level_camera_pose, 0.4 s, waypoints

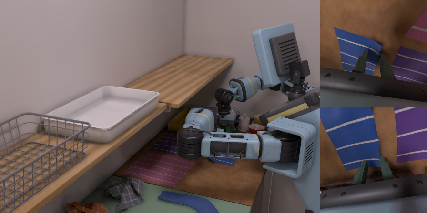R 320 802 1854, 3 99 -10, -91 7 40, 30. L 243 803 1676, 16 97 19, -91 7 40, 30. Base. Camera 842, 0 33 94, 100 0 0
R580701713503599490409507540030 L561701669516597519409507540030 B500500500

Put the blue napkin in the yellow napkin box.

R579700714502600491409506540040 L560701669514597521409505540040
